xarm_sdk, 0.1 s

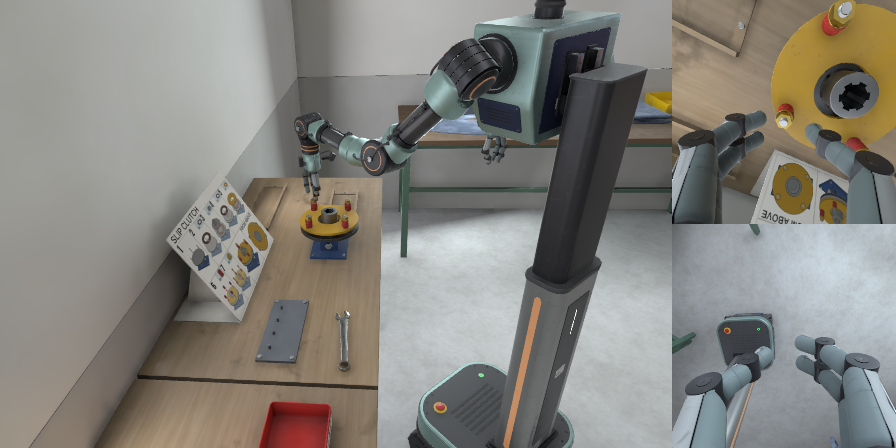R 362 -322 1040, 0 0 -100, 0 -100 0, 22, tips 0 -20 145, 12 19 146, -12 19 147. L 611 298 1021, 5 -1 -100, -94 33 -5, 39, tips 0 30 145, 12 -25 146, -12 -28 146. Base. Camera -561 1053 1699, 70 -51 -50, -60 -80 -4
right.set_servo_cartesian([362.0, -322.2, 1039.9, -179.8, 0.0, 0.2])
right.set_gripper_position(148)
right.move_thumb(0.0, -20.1, 145.1)
right.move_index(11.5, 18.7, 146.3)
right.move_middle(-11.5, 19.2, 146.9)
left.set_servo_cartesian([610.6, 297.9, 1020.7, -177.3, 0.2, -109.5])
left.set_gripper_position(263)
left.move_thumb(0.0, 29.7, 145.4)
left.move_index(11.5, -25.1, 145.8)
left.move_middle(-11.5, -27.6, 146.3)
base.move(0.0, 0.0, 0.0)

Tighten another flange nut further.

right.set_servo_cartesian([362.3, -322.1, 1039.8, -179.8, 0.0, 0.2])
right.set_gripper_position(147)
right.move_thumb(0.0, -19.7, 144.7)
right.move_index(11.5, 18.0, 145.8)
right.move_middle(-11.5, 18.9, 146.6)
left.set_servo_cartesian([610.8, 297.8, 1020.2, -177.4, 0.1, -109.5])
left.set_gripper_position(267)
left.move_thumb(0.0, 29.3, 145.5)
left.move_index(11.5, -27.0, 146.1)
left.move_middle(-11.5, -27.8, 146.3)
base.move(-0.1, -0.1, 0.0)
